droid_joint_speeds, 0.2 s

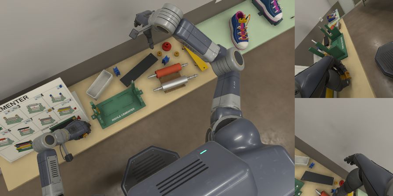R joints 38 82 -53 90 54 -97 35, 574 -205 1197, 0 0 -100, 100 0 0, 96, tips 15 -12 123, 21 106 124, 4 106 125, -13 107 122, -28 104 102. L joints 74 41 -86 88 75 -76 -69, 417 215 866, 0 0 -100, -22 97 0, 17, tips 16 -29 125, 21 -61 126, 4 -62 125, -12 -59 122, -27 -58 109. Torso joints 661. Base. Camera 140 46 1908, 26 -18 -95, -49 -87 2

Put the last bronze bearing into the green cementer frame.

[0.00, 0.00, 0.00, 0.01, 0.00, 0.00, 0.00, 0.00, 0.000, 0.000, 0.000, 0.000, 0.000, 0.000, 0.000, 0.000, 0.000, 0.000, 0.000, 0.000, 0.000, 0.000, 0.000, 0.10, 0.02, -0.01, 0.55, -0.07, -0.19, 0.46, 0.97, 0.000, 0.000, 0.000, 0.000, 0.000, 0.000, 0.000, 0.000, 0.000, 0.000, 0.000, 0.000, 0.000, 0.000, 0.000, 0.000, 0.000, 0.000, 0.00]
